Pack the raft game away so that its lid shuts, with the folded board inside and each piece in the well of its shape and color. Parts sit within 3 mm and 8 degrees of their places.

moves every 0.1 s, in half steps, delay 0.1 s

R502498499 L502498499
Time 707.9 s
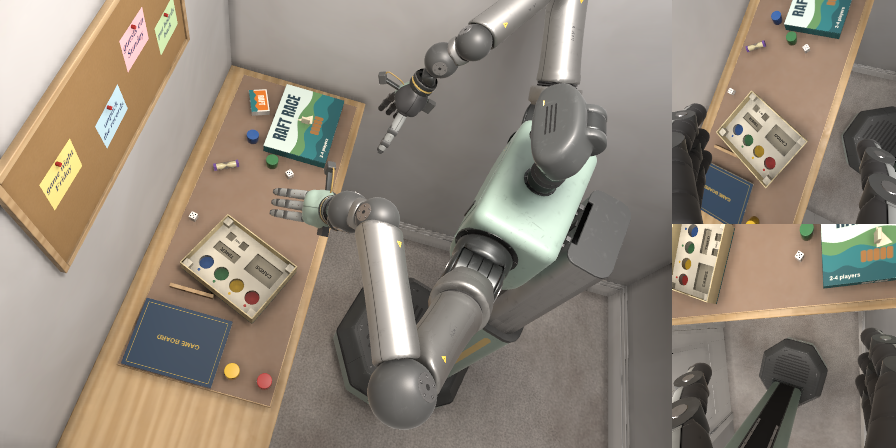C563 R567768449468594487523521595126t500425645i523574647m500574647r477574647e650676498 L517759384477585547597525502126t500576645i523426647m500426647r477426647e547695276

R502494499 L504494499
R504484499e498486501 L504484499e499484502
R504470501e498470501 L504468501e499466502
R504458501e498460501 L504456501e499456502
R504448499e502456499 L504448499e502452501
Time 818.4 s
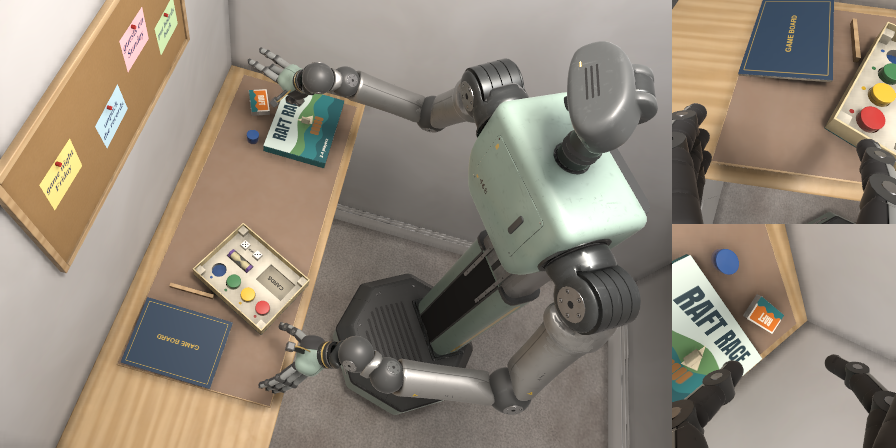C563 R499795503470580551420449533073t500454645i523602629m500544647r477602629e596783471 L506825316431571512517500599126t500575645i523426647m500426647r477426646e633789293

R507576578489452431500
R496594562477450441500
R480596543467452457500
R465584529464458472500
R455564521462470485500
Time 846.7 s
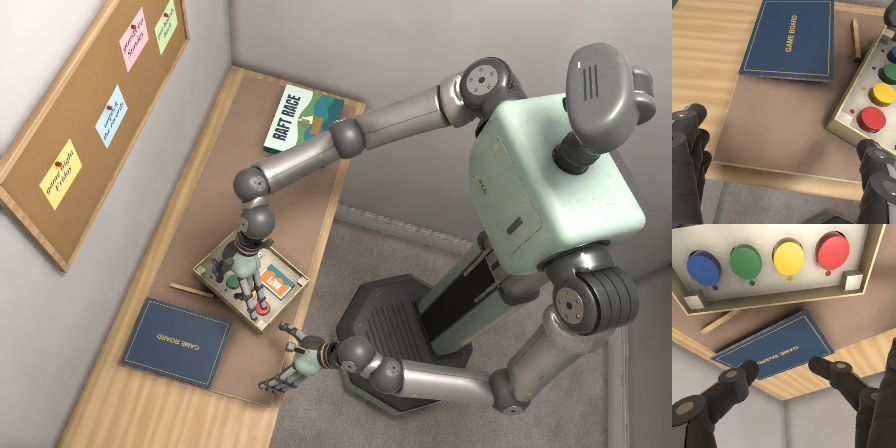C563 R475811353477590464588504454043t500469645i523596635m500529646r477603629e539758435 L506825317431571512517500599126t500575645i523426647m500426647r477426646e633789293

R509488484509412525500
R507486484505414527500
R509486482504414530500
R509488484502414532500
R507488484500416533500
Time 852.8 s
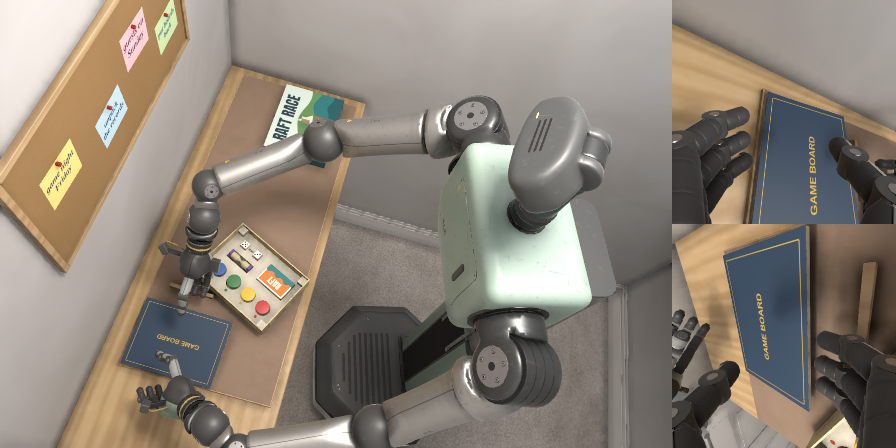C563 R450828351485580442520560578060t500454645i523533647m500531647r477533647e526751425 L436830305437557552521448583063t500547646i523465647m500466647r477468647e557781272

Rt500510500i500488500m500488500r500488500 Lt500491500i500512500m500512500r500512500
Rt500511500i500494500m500495500r500494500 Lt500490499i500512499m500506499r500505500
Rt500512500i500494500m500495500r500494500 Lt500489500i500506500m500506500r500505500
Rt500512500i500496500 Lt500488500i500505500m500505500r500503500
Rt500512500 Lt500487500m500504500
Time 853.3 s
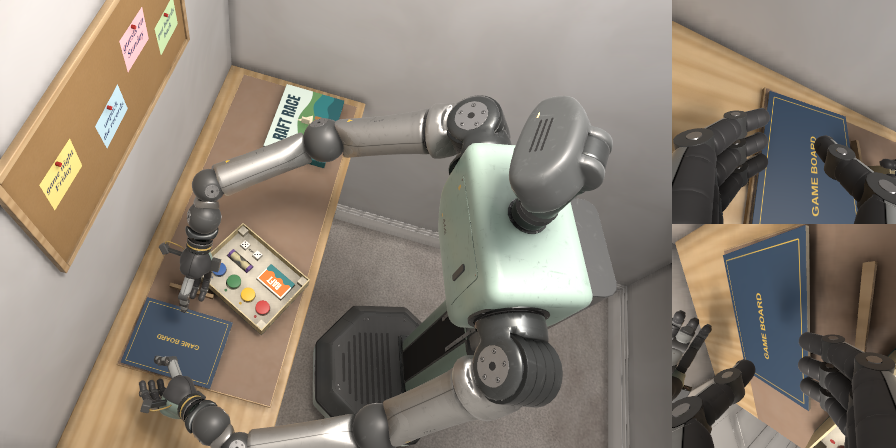C563 R450828351485580442520560578034t500468645i523521647m500520647r477520647e526751425 L436830305436557552521448583037t500533645i523480647m500479647r477480647e557781272

Rt500503499i500497499m500498499r500497499 Li500501500m500501500r500501500
Rt500511497i500493498m500493498r500493498 L503498501t500492498i500505499m500505499r500505499
Rt500502500i500499500m500500499r500500499 Lt500498500i500501500m500501500r500501500
Rt500504500i500501500m500501500r500501500 Lt500496500
R503500501t500502500i500501500m500501500r500501500 L502500504
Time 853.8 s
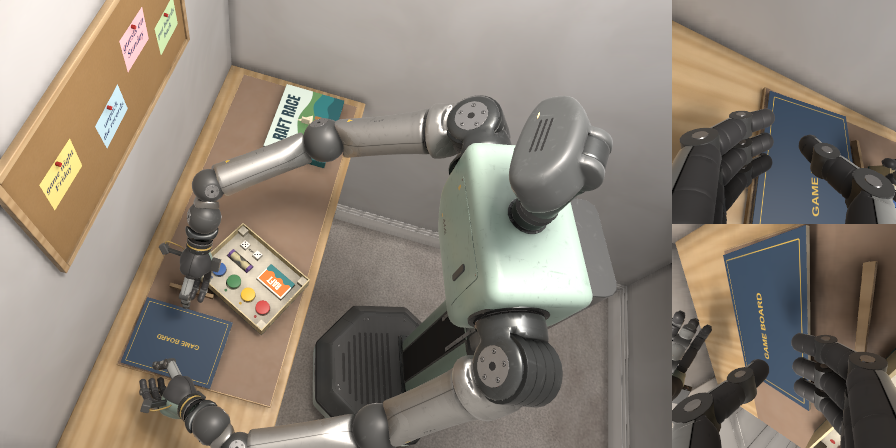C563 R450828351485580442520560578020t500478644i523516646m500516646r477516646e526751425 L436830305436557552521448583021t500522645i523483647m500483647r477483647e557781272

R499518494t500499501i500502500m500502501r500502501 L503518510500502500500i500499500m500499500r500499500
R498538487t500500501i500501500 L503540519t500499500
R499546489t500507498i500497499m500498499r500497499 L502550517500502500500
R500542496t500514495i500493498m500493498r500493498 L502546508
R502524499t500501500i500501500m500501500r500501500 L503526501
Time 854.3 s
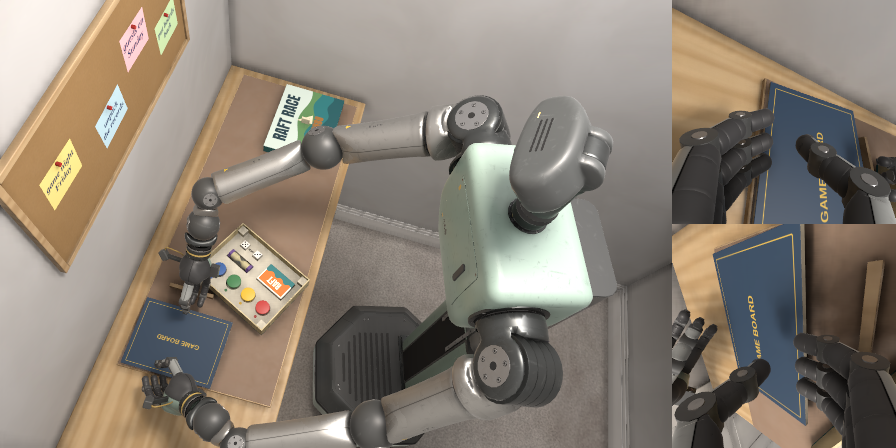C563 R449836349485580442520560578018t500481644i523516646m500517646r477516646e525752417 L436839308437557553522448583020t500520645i523482647m500482647r477482647e554779274

Ri500503501
hold
Rm500502501
hold
hold
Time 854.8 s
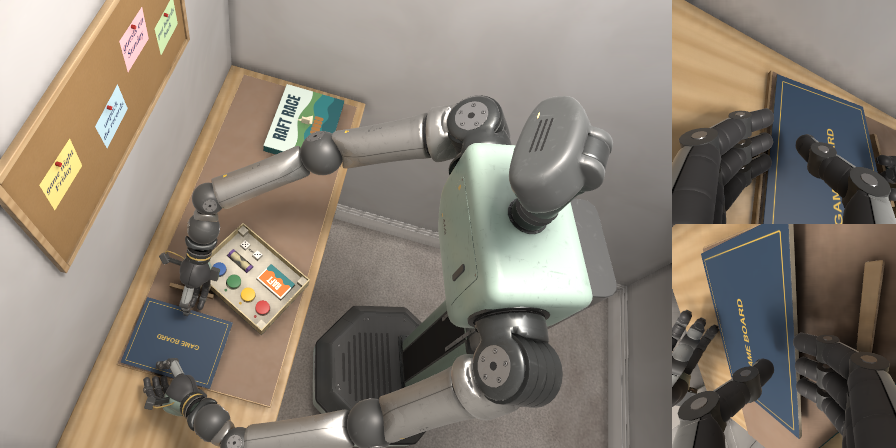C563 R449838349485580442520560578019t500481645i523518646m500518647r477518646e525752416 L436842308437557553522448583020t500520645i523482647m500482647r477482647e554779274

R504498500 L503498501
L504498503
L504500503
hold
hold
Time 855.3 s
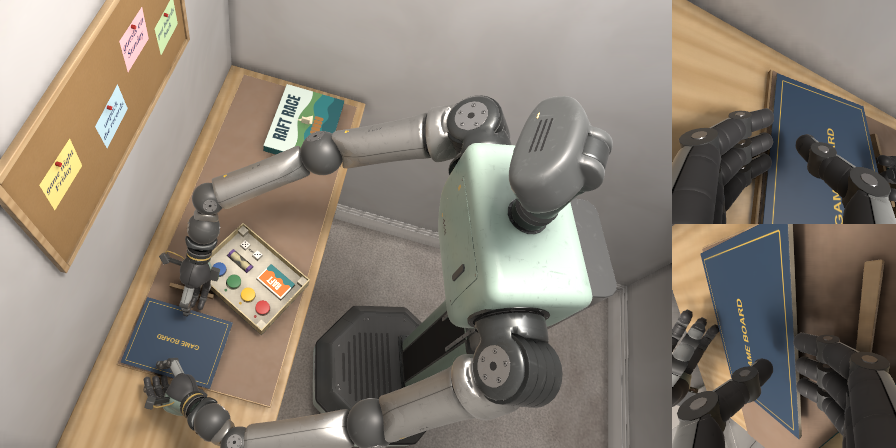C563 R449838349485580442520560578019t500481645i523518646m500518647r477518646e525752416 L436842308437557553522448583020t500520645i523482647m500482647r477482647e554779274

L503500501
hold
L503500501
L503500501
L503498501
hold
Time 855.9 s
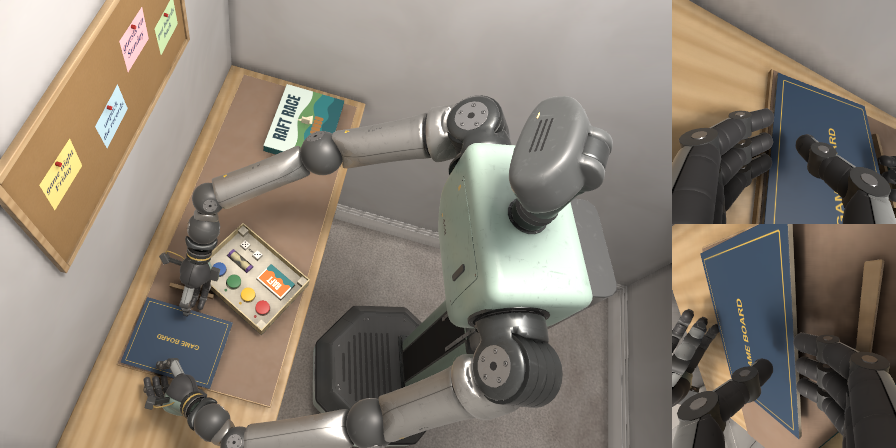C563 R449838349485580442520560578019t500481645i523518646m500518647r477518646e525752416 L436842308437557553522448583020t500520645i523482647m500482647r477483646e553779274

Lr500499500
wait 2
Lr500499501
hold
R504498498 L504496505
R502498495 L506494508r500498501
R500498491 L506496513r500499500
R499498489 L506496513
R500498491 L506498513
R502498490 L506500513r500504499
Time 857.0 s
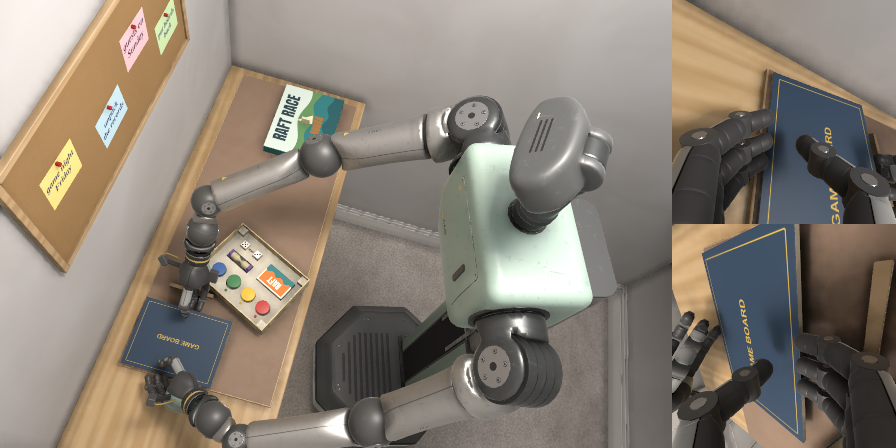C563 R449839348485580443521559578020t500481645i523518646m500519647r477518646e524751413 L436841310437557552522448583020t500520645i523482647m500482647r477477648e555780275

R502500490 Lr500506499
R502500490 L505502511r500508498
R501500488r500499500 Lr500510498
Rr500498500 L505502511r500511498
Ri500498500m500498499 Lr500513497
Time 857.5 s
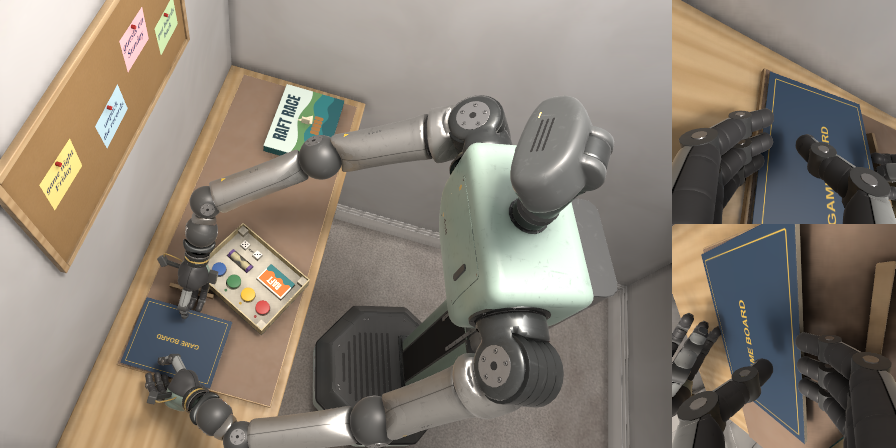C563 R448839347485581443521559578021t500481645i523519647m500520647r477520646e523750412 L436841310437558552522449583020t500520645i523482647m500482647r477475648e555780275

R503498487 Lr500514497
Rm500497499 L506502513r500515497
Ri500497500r500497500 Lr500516496
Rm500496500r500496500 Lr500518496
Lr500519495
Lr500520495
Ri500496500m500495499r500495500 Lr500521494
Lr500521493
Lr500522493
L506500513r500523492
R503496488r500495499 L506498513r500524492
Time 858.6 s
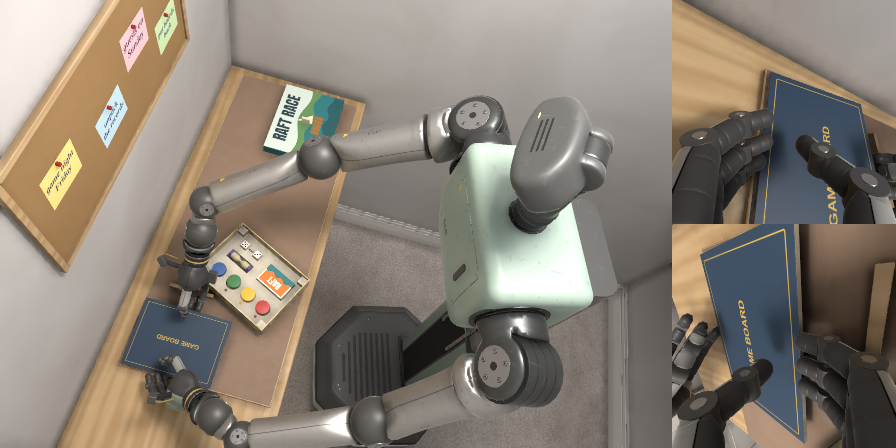C563 R448839348486581444521558579020t500481645i523518647m500519647r477519647e523750412 L436841310437558551522450584020t500520645i523482647m500482647r477477648e555781275

R503494488i500496499 Lr500524491
R503492488m500495499 L505494515r500525491
Lr500525490
R505490487r500494499 L507492514r500526490
R505490487i500496498 L506492513r500526489
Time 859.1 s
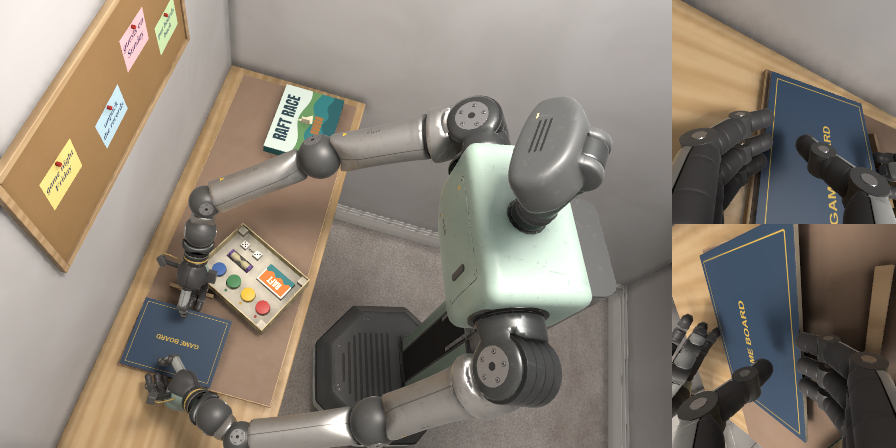C563 R448838348486581444521558579021t500481645i523519647m500519647r477520648e523750413 L437841310437558551522450584020t500520645i523482647m500482647r477478648e556781275

R505486487r500493498 L506488513r500527489
R505484487i500495498m500494498 L504486513r500527489
R505480487r500492497 L505484515r500527489
R504476485 L505480515
R502472486m500494498r500492497 L505474515r500526488
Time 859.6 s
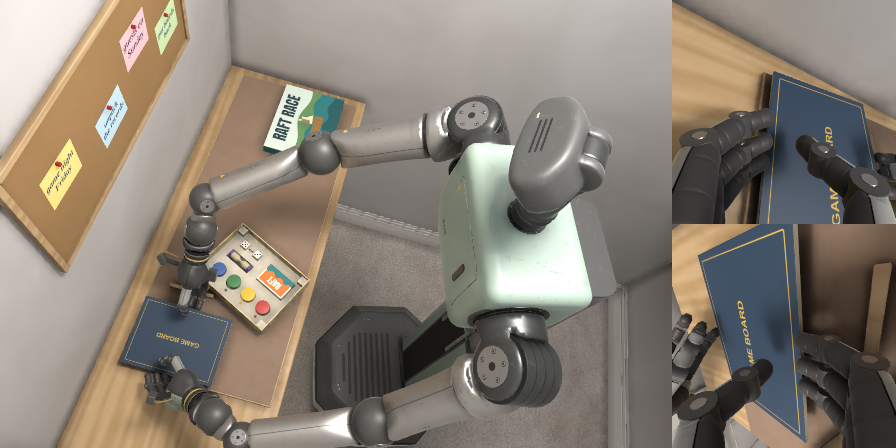C563 R448835348486581444521558579020t500481645i523518647m500519647r477519647e524750416 L436837310437558551522450584020t500520645i523482647m500482647r477480647e557781275

R502468486 L506470513
R502472486m500494498 L506476513r500527488
Rr500492498 L505486515
R502492486 L505494515
hold
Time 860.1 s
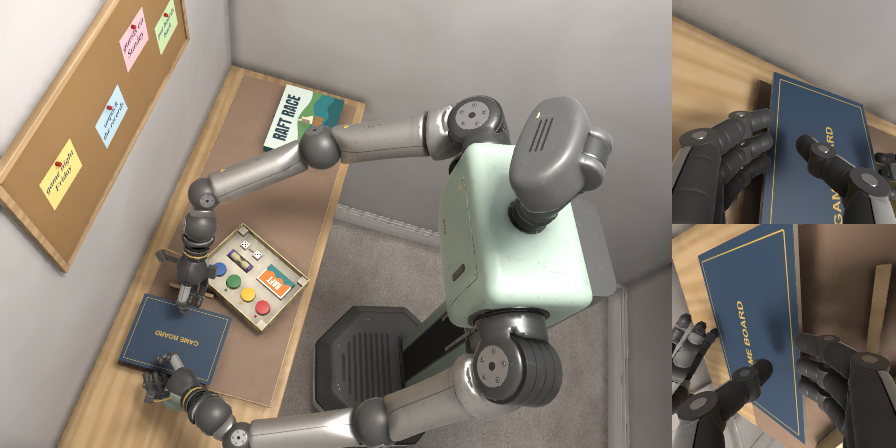C563 R448831348486581444521558579020t500481645i523518646m500518646r477519647e524750418 L436834309437558551522450584020t500520645i523482647m500482647r477482646e557782275

hold
R504490485493500504500r500491497 L506490517502502499500
R505482487488500503500m500493498 L507476519498502501500
R511474495485502505500 L512460525495502503500
R519466502481504507500m500493499r500491498 L521448534491504504500
R539468516483508506500 L532452551491510504500
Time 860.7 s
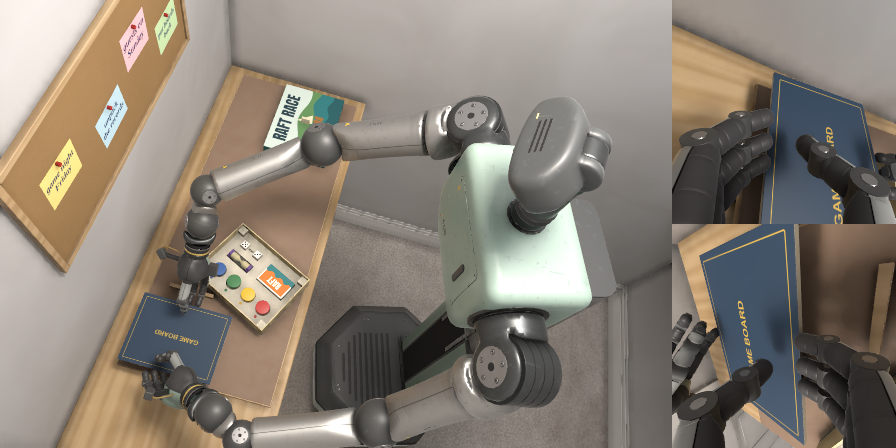C563 R450828349483578439520563575020t500481645i523518646m500518646r477519646e528753427 L437828310436560549523455586020t500520645i523482647m500482647r477482646e560783275

R557476530489512505500 L546472567496514502500
R569486537493516504500 L555488576500518500500
R575492539493518504500 L558496578502520499500
R572494538495518503500 L558498578504520500500
R572494538495518503500 L561502579506520499500
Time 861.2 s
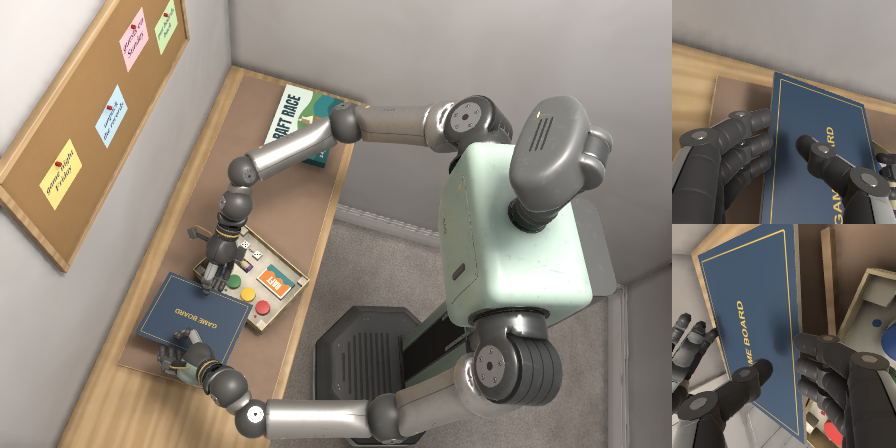C563 R466825362473574439528567569020t500481645i523518646m500518647r477519647e548761451 L448823325442561553536460585020t500520645i523482647m500482647r477482646e567787278

R569492537495518503500r500490497e577512558 L560502577505520497500
R571494536495518503500i500497500m500493498r500490497e578506555 L561500579504520498500
R569494537495518503500e575496552 L561498579504520498500
R568492538495518503500e574488551 L563500578505520497500
R564492535496518502500 L562502577505520497500
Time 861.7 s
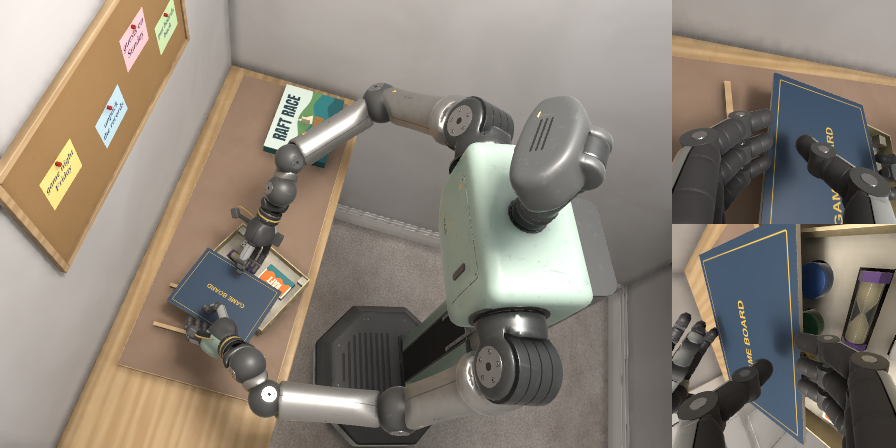C563 R486825376464574444539567563020t500481645i523518647m500518647r477519647e569760468 L462823342451561562549460578020t500520645i523482647m500482647r477482647e572789282

R561492533496518502500 L561500575504518498500r500526488
R552496528495514503500 L555504567504516498500
R540502518495512504500 L545510556505514497500r500527488e505502511
R523510506495510504500m500493497r500490496 L533518540505510496500
R506514495 L522522523
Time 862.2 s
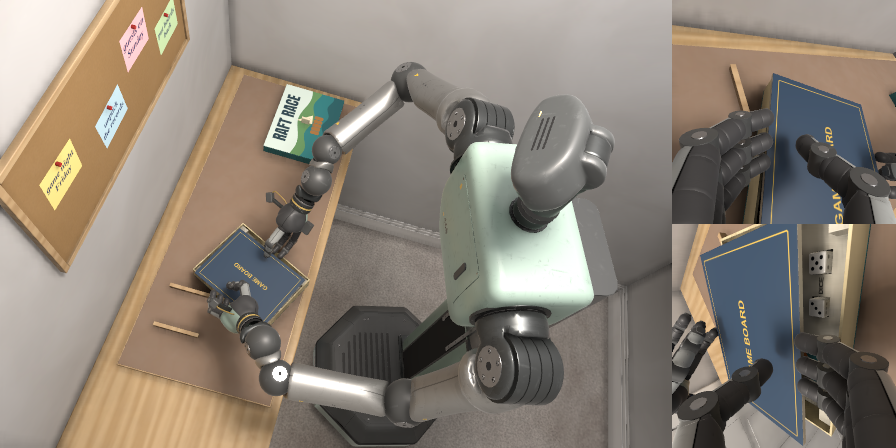C563 R502827386457575449547567558020t500481645i523519647m500519647r477518647e583753477 L474824357460561568559460570020t500520645i523482647m500482647r477481647e574790285

R495510489i500496498r500489496 L516518514
R492500488r500490497
hold
Rm500493498
hold
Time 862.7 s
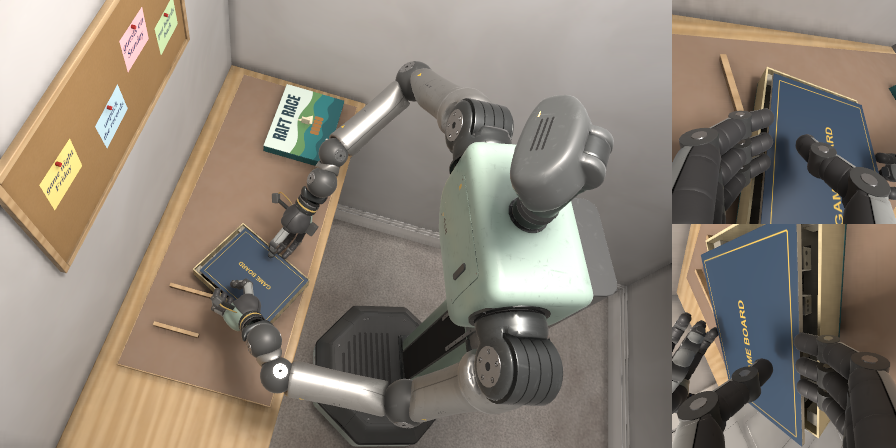C563 R503829387457574449548567557019t500481645i523518646m500518646r477518646e584754477 L474827357460561569559460570020t500520645i523482647m500482647r477481647e575790285

hold
R487496495498502505500r500490498 L502500513504502500500
R484500503499502507500i500497500m500493499 L494502514505502502500
R486504503 L496508515
R490506498m500494499 L504512513
Lr500522489
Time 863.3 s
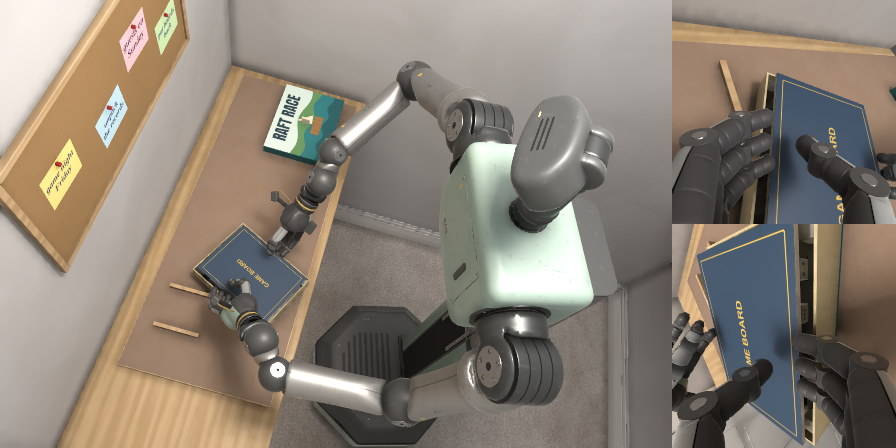C563 R501831389455574450547567558019t500481645i523517647m500517646r477517647e585754477 L472828359460560569560460569020t500520645i523482647m500482647r477486646e573789286

Lr500521490
Ri500499499m500495498 Lr500520490
Rm500495499r500491498 Lr500519491
R493494490 L505502506
R496496495r500492498 L492504493r500518492
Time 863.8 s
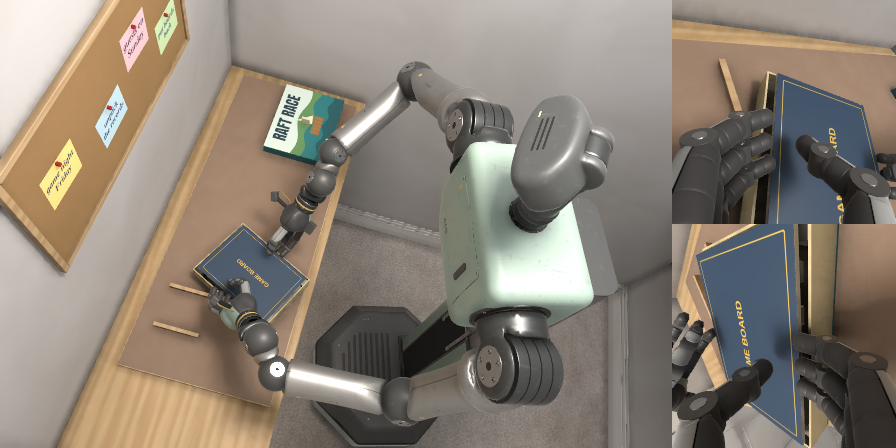C563 R501832389455574450547567558019t500481645i523517646m500517647r477518647e585754477 L472829359460560569560460569020t500520645i523482647m500482647r477486645e573789286

R500496500 L479504479r500517492
R503496501i500501500m500497498 L480498477504500498500r500512494
R505494502499500503500i500502501m500501500 L486492480r500502499
R510490506m500504501r500505501 L493488486r500486507
R511482508m500505501r500507501 L496480493r500482508
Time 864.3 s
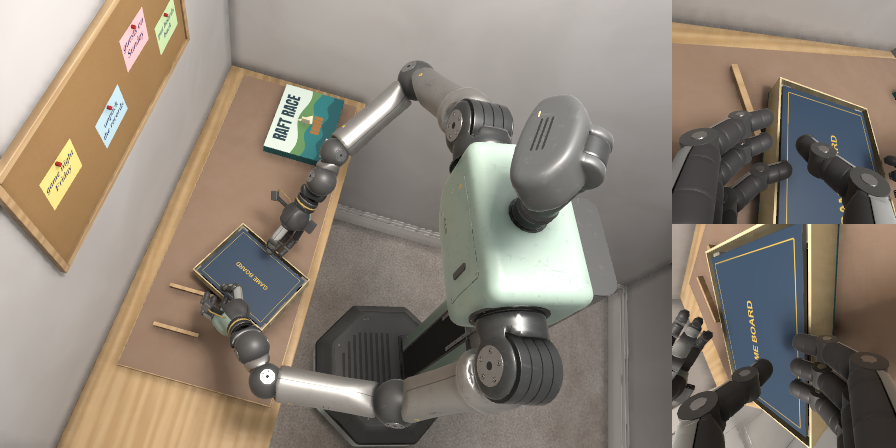C563 R502831390454573449546569557015t500481645i523517646m500514645r477510645e586753478 L467829355461559571560459568020t500520645i523482647m500482647r477501639e568788284

R511460508r500507502 L500458496r500484506
R507436505 L501436497
R505422502 L501424497
R504424498r500501500 L501426497
R501454497 L504454498
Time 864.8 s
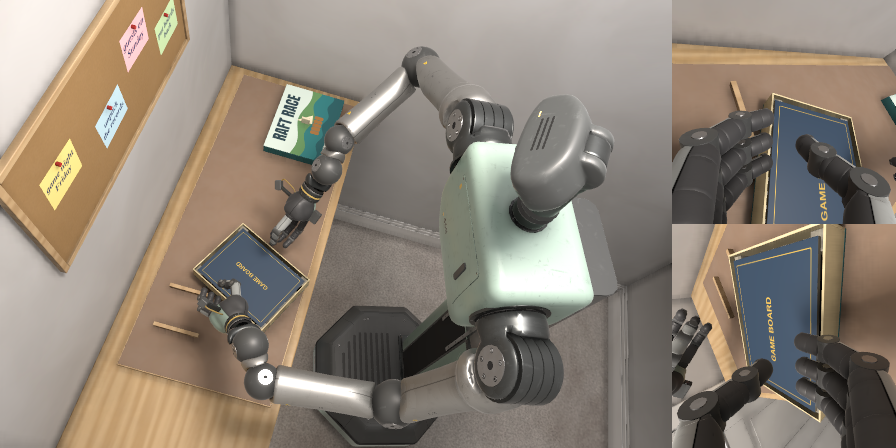C563 R503817392454573449545569557019t500481645i523518647m500518646r477517647e586743484 L467815354460559570560459568020t500520645i523482647m500482647r477483646e566787284

R501484497
Lr500499500
L501498497
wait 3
R503498496 L503498496
hold
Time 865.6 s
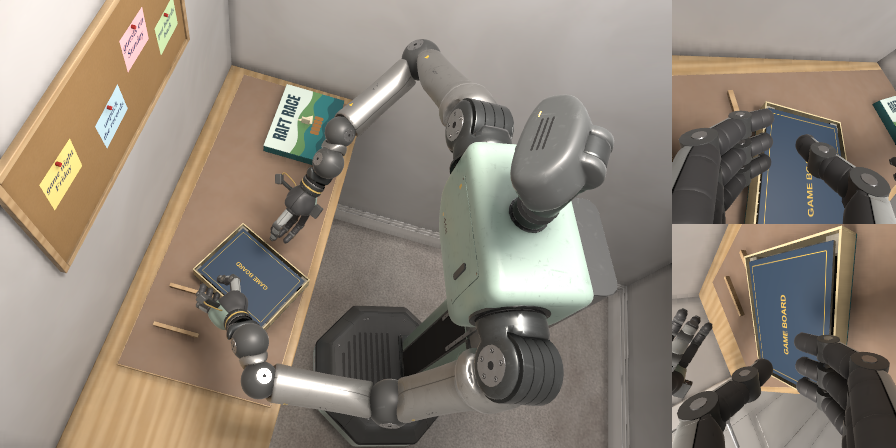C563 R503813392454573449546569557020t500481645i523518647m500518646r477518647e585742484 L467811354461559571560459568020t500520645i523482647m500482647r477482646e565786284

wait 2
Rt500497501i500504501m500503501r500505501
Rt500483505i500518504m500516504r500518504
Rt500467506i500548502m500536505r500548502
Rt500454502i500567491m500547501r500567491
Rt500457497i500560484m500542496r500560484
Rt500471495
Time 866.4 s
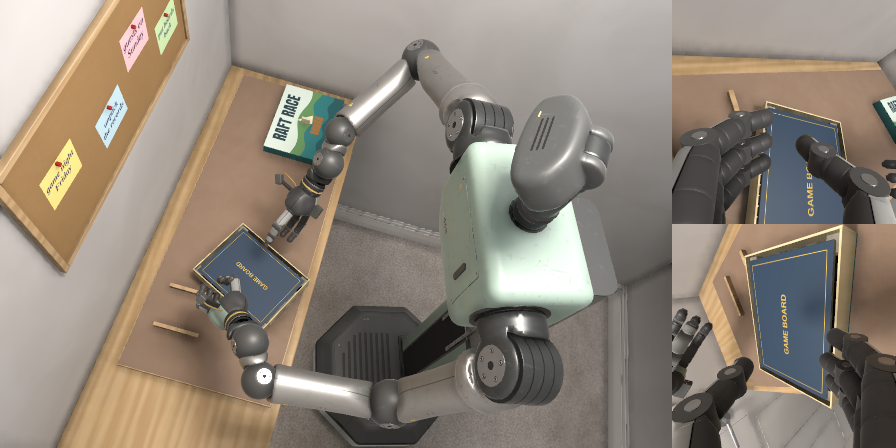C563 R503813392454573449546569557090t500448651i523570648m500556651r477571648e585742484 L467811354461559571560459568020t500520645i523482647m500482647r477482646e565786284

Rt500483495r500516490
Ri500512491r500512491
Rt500495498i500509493r500509493
R496500506494514492500t500501499m500497500
R487502524482538477500t500505499m500493500
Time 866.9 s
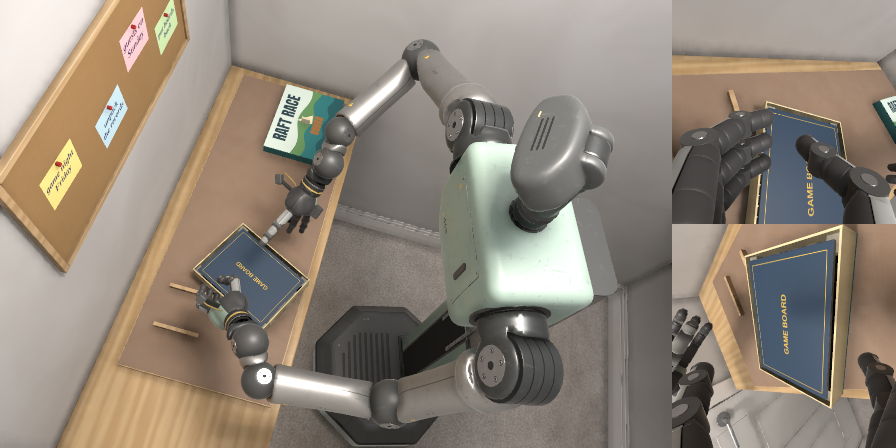C563 R503813392454573450549569554126t500426646i523601630m500573647r477601630e585742484 L467811354461559571560459568020t500520645i523482647m500482647r477482646e565786284

R478502537473556464500t500509499m500490500 L501498497
R475504545468568458500t500510499m500489500
R472504547466574459500t500509500m500489500
R471504550466576459500t500508500m500489500
R472502547465576459500t500507500m500489500
